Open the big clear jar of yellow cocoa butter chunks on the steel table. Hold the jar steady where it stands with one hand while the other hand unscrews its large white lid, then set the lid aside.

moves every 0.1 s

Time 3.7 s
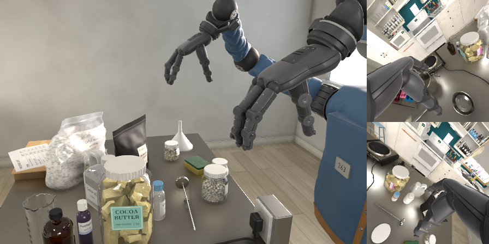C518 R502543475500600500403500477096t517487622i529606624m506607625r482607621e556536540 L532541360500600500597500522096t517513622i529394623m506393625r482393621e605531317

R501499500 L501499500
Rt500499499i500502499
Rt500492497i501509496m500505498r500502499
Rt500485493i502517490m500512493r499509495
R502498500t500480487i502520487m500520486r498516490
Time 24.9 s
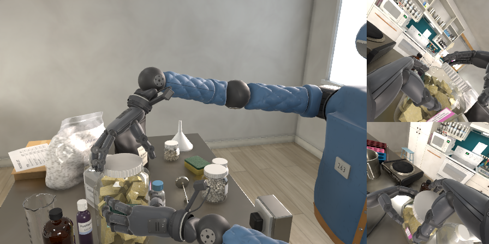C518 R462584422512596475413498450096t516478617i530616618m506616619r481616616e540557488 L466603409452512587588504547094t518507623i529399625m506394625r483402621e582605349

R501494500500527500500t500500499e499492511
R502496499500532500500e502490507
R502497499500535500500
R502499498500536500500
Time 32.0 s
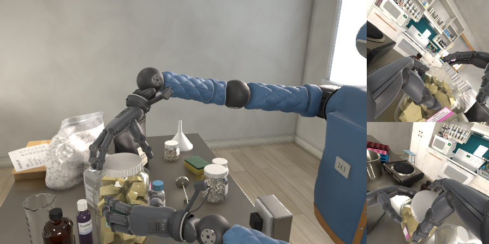C518 R461584423512596474416496445096t517479618i530616618m506618618r481615616e540558489 L466603409453512587588504547092t517505624i529399625m506394625r483402621e582605349

hold
Rm500499501 L501499501
hold
R502497499501504499500
R503495497502510498500
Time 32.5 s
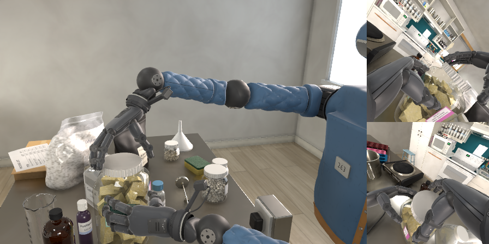C518 R461584422512596474415496447096t517478617i530616618m506616619r481615616e540557488 L466604409453512587588504547092t517505624i528400625m506394625r483402621e582605349

R503494497501519499500
R502495499500527500500
R502497500500532500500
R503498499500535500500
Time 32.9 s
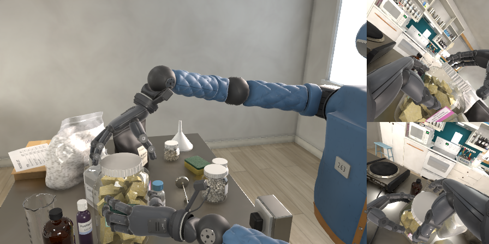C518 R461583421503596473402498482096t517478617i530616618m506616619r481615616e539555492 L466603409453512587588504547091t517505624i528400625m506394625r483402621e582605349

R502498498500536500500
R501499498500537500500e506490471
R501500498500536500500
R501502499500534500500
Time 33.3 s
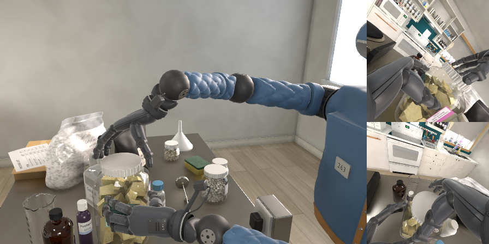C518 R460583421488596475407498537096t517478617i530616618m506616619r481615616e542551482 L466604409453512587588504547091t517505624i528400625m506394625r483402621e582605349

R502505499500528500500
R503505499500519500500
R504504500500511500500
hold
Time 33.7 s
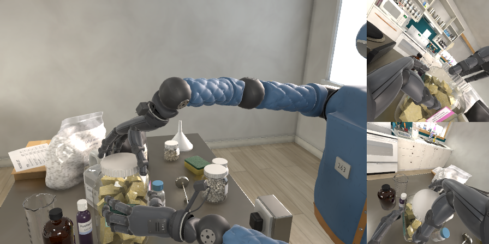C518 R460585420481596480423498564096t517478617i530616618m506616619r481615616e546552469 L466604409452512587588504547091t517505624i528400625m506394625r483402621e582605349

hold
hold
R502499501500500500500
hold
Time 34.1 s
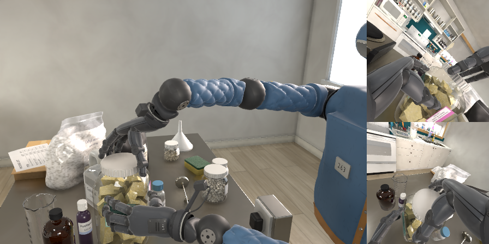C518 R460585420480596480424498565096t517478617i530616618m506616619r481615616e546552468 L466604409452512587588504547091t517505624i528400625m506394625r483402621e582605349

hold
Rt500504502i499495503m500495503r501494503
Rt500510505i499489506m500489505r501489505
Ri499489506m500495502r501489504
